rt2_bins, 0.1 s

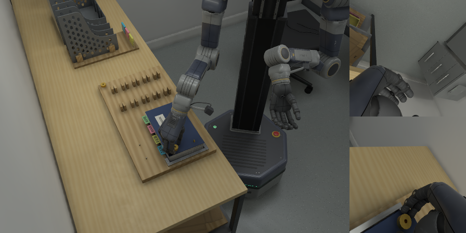R 525 -297 840, -1 -1 -100, 92 -39 -1, 29, tips 16 25 124, 24 69 125, 6 70 126, -10 41 60, -22 40 54. L 460 103 979, 94 34 2, -4 6 100, 30, tips 15 -24 124, 21 -69 126, 4 -69 125, -13 -70 122, -28 -72 109. Base. Camera 1238 -129 1843, -64 -15 -75, -18 98 -3

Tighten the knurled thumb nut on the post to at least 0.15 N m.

0 127 128 128 128 129 167 174 128 128 128 128 128 128 128 128 128 128 128 128 128 128 128 128 128 128 128 128 128 176 128 128 128 128 128 128 128 128 128 128 128 128 128 128 128 128 128 128
